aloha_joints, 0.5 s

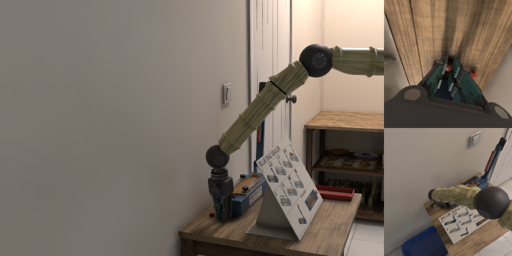R joints 99 20 -1 57 -12 -47 133, 864 -526 28, -11 -8 -99, 59 -81 0, 14. Torso joints 759. Base. Camera 1432 1053 691, -27 -94 -19, -96 28 -3
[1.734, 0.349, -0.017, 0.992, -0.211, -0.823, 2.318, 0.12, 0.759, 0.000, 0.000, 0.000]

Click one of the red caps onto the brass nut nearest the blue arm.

[1.907, 0.379, -0.060, 1.142, -0.261, -0.828, 2.260, 0.08, 0.759, 0.000, 0.000, 0.000]
